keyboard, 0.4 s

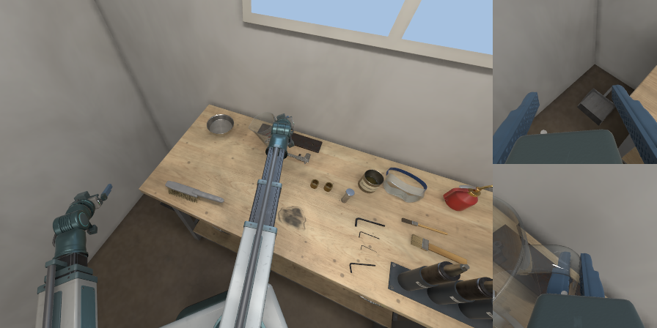R 162 744 768, 21 53 82, 92 -40 2, 10. L -594 754 408, -31 57 76, 93 0 38, 80. Camera 921, -2 82 57, 100 3 0

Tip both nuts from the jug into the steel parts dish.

R> a67 r23 w59 i2 q1 l15 x9
